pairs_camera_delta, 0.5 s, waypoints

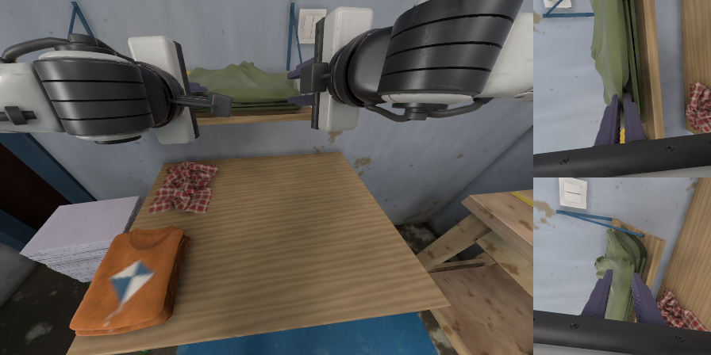R 57 -182 360, -25 -37 90, 5 92 39, 32. L -142 -179 384, -2 -44 90, 4 90 44, 7. Base. Head -6 43. Camera 1378, 0 -73 -68

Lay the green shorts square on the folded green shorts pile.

R: position x=+17 y=-38 z=-32 rotation rx=-8.8 ry=-0.7 rz=-2.6 grip=+3 | L: position x=+0 y=+3 z=+6 rotation rx=-1.1 ry=+0.1 rz=-0.1 grip=-3 | base forward=+0 left=+0 turn_left=+0.0
